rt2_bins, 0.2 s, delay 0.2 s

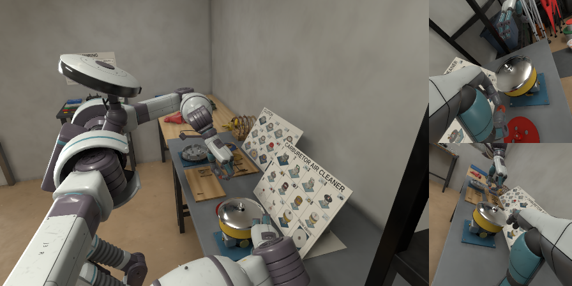R 448 -492 181, 11 23 -97, 45 86 25, 119, tips 21 -39 134, 30 155 135, 6 155 137. L 496 -104 201, 10 0 -100, -42 91 -4, 4, tips 24 -40 133, 27 -74 135, 9 -55 81. Base. Camera 166 -925 774, 31 85 -43, 94 -35 -1

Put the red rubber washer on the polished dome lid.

0 128 128 128 128 128 128 0 128 128 128 128 128 128 128 128 128 130 96 131 128 127 141 254 128 128 128 128 128 128 128 128 128 128 128 128
